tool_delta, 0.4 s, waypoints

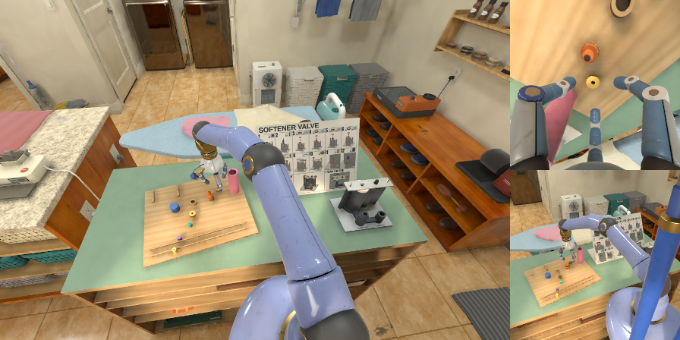R -158 693 600, 5 100 -1, -41 3 91, 64, tips 0 -40 146, 35 20 147, -34 20 146. Base. Camera 750, 0 72 69, 100 0 0

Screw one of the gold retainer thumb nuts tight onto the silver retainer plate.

R501496526500500499474t500513500i488493500m512492500 B500500500
